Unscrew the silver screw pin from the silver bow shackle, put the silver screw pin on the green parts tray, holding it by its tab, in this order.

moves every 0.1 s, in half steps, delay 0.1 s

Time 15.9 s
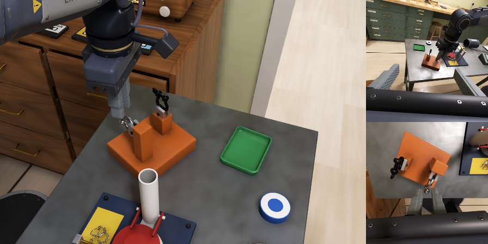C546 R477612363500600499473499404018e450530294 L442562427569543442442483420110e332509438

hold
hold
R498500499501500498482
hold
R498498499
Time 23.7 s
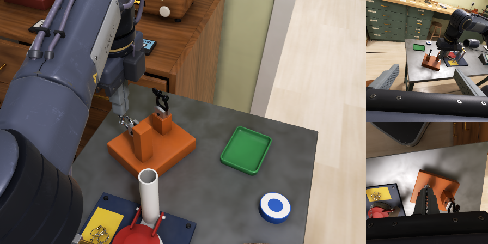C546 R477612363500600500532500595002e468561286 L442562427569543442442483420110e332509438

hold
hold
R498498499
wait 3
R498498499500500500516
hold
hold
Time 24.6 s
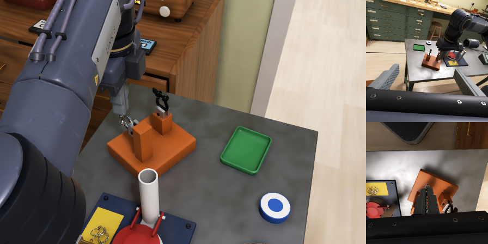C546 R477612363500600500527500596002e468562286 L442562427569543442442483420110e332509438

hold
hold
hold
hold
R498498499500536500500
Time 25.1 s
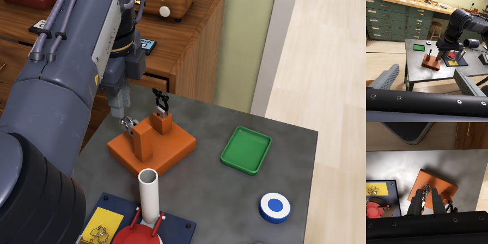C546 R477612363500600500527500596018e468562286 L442562427569543442442483420110e332509438

R498496499500584500500e488470499
R498496499500614500500
R498498499500618500500e480458498
R499500498500622500500
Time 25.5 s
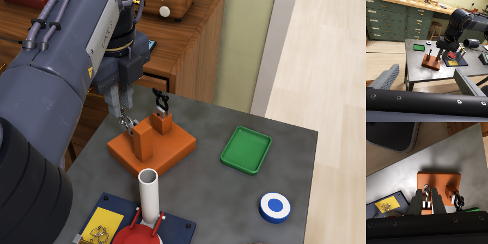C546 R477611363500600500571500571018e466557286 L442562427569543442442483420110e332509438

R498500499500620500500e478458504
R498500499500620500500
R498500499500620500500e479458509
R498498499500620500500
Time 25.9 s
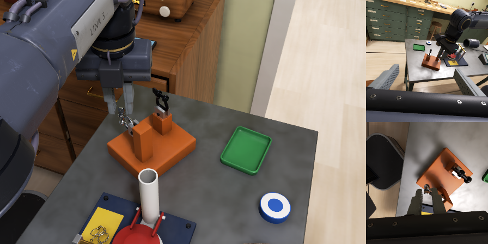C546 R477612363500600500599500488018e461547287 L442562427569543442442483420110e332509438

R498498499500618500500e476460512
R498498499500620500500
R498498499500618500500e475462514
R498498499501618498500
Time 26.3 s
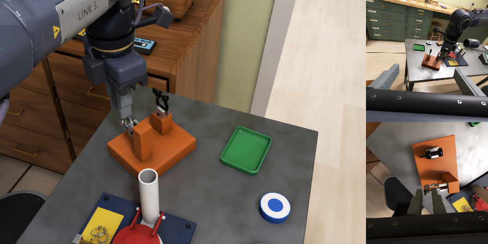C546 R477612363500600500552500414018e455537290 L442562427569543442442483420110e332509438

R498498499501620498500e477466516
R498498499502586501500
R498500499502536501500
hold
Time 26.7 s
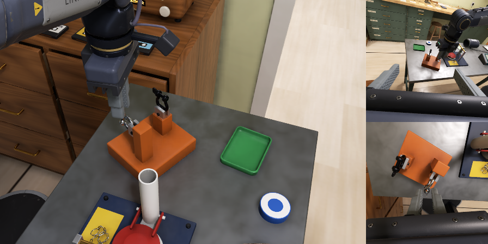C546 R477612363500600500475500403018e451531293 L442562427569543442442483420110e332509438

hold
R498498499500500500482
hold
hold
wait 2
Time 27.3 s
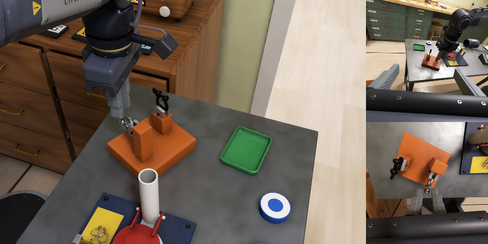C546 R477612363500600500472500404015e451530293 L442562427569543442442483420110e332509438

hold
R499498498500498500500
R499498498500468500500
R499498498498426499500e517522490
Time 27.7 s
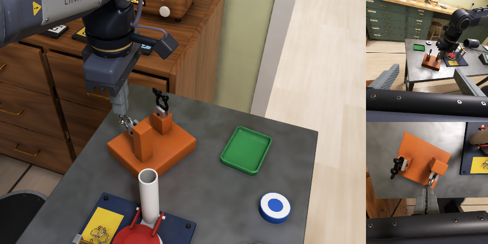C546 R477612363500600500475500403002e451530293 L442562427569543442442483420110e332509438

R499498498498402499500
R499498498500394500500e525536484
R499498498500396500500
R499498498500396500500e525538486
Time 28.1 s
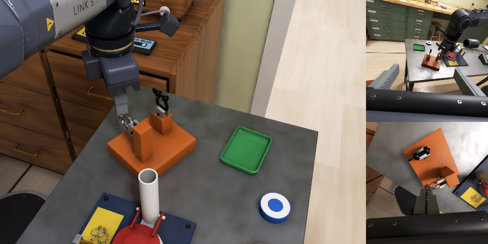C546 R477612363500600500545500410002e455536290 L442562427569543442442483420110e332509438

R499498498498392499500
R499498498498396499500e524540490
R499498498500396500500
R499498498500394500500e523542492
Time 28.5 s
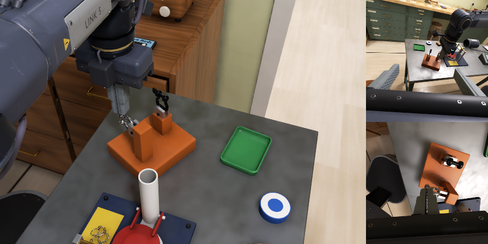C546 R477612363500600500595500469002e459544288 L442562427569543442442483420110e332509438

R499498498498394499500
R499498498500394500500e522542496
R499496498500396500500
R499496498501394498500e519542499
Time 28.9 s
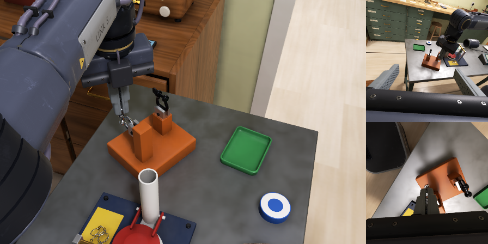C546 R477612363499600500589500545002e464553286 L442562427569543442442483420110e332509438

R499494498499396498500
R499494498498396499500e518536503
R499494498500426500500
R499494498500468500500
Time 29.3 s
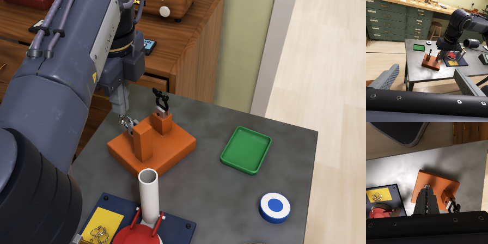C546 R477612363500600500533500594002e468561286 L442562427569543442442483420110e332509438

hold
hold
R498498499500500500500
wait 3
R498498499500500500516
